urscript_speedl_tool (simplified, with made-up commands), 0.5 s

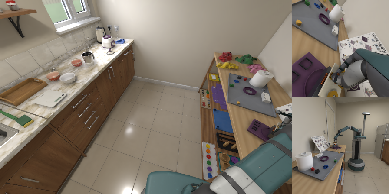R 878 641 376, 9 99 -8, 80 -2 60, 1, tips 17 36 124, 17 58 125, 6 45 62. Base. Camera 780, 0 71 70, 100 0 0

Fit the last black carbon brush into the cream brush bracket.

speedl(in_tool([0.003, 0.000, 0.015, -0.01, 0.00, 0.00]), a=5)
rq_move(255)
set_thumb([-0.001, -0.002, 0.000])
set_index([0.000, 0.000, 0.000])
set_middle([0.000, 0.000, 0.000])
set_base([0.000, 0.000, 0.000])
